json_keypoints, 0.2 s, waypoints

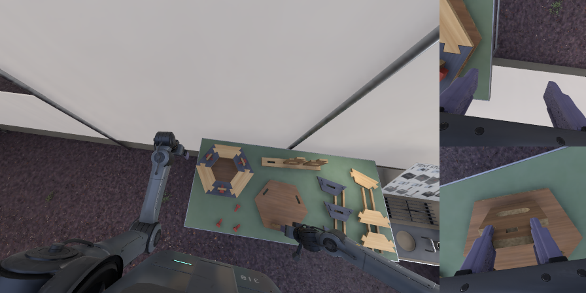R 151 -366 916, 0 0 -100, 4 100 0, 49. L 410 284 1011, 0 0 -100, 0 100 0, 94. Base. Camera 214 11 1788, 35 7 -93, 19 -98 0
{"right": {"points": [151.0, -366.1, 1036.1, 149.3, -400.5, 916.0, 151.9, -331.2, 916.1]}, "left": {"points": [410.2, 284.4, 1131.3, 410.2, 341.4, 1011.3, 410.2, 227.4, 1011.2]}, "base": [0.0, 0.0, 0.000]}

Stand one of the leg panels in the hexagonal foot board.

{"right": {"points": [151.6, -366.2, 1031.3, 150.2, -394.1, 911.2, 152.3, -337.3, 911.4]}}
